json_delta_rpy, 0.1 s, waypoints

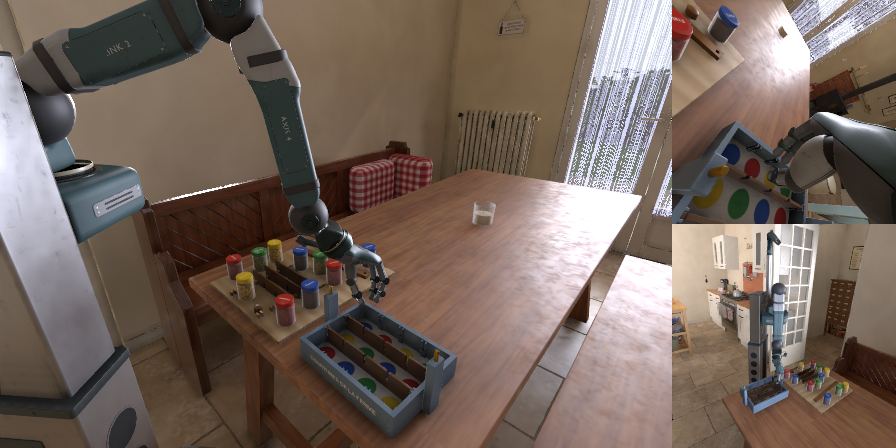R 193 -517 862, -22 -14 -97, 55 -83 0, 17, tips 15 31 125, 24 62 126, 6 63 125. Base. Camera -438 -516 1303, 92 9 -39, 9 -100 -2

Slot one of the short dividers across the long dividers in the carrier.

{"arm": {"position": {"x": 26.0, "y": 21.6, "z": -0.6}, "rotation": {"roll": 0.9, "pitch": -1.3, "yaw": 1.5}, "grip": 0.18, "thumb": {"thumb_x": -0.6, "thumb_y": -0.8, "thumb_z": 0.1}, "index": {"index_x": 0.0, "index_y": -0.1, "index_z": 0.0}, "middle": {"middle_x": 0.0, "middle_y": 0.3, "middle_z": 0.1}}}
